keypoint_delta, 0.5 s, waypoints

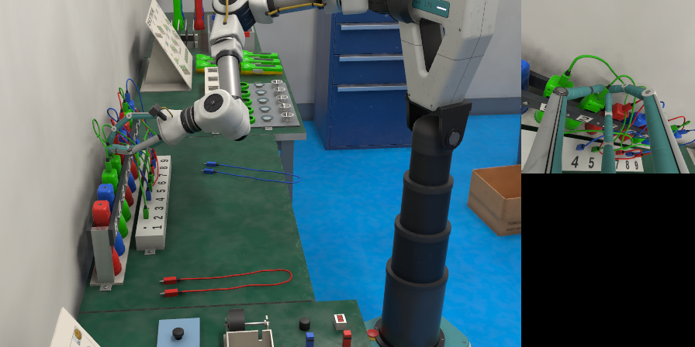R -354 658 1435, -91 37 17, 12 -16 98, 6, tips 0 -15 199, 7 3 198, -4 4 198. Base. Camera 863, 0 45 89, 100 0 0

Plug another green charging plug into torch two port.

R504499501504514482507509515t500530487i487481492m510478491 B500500500
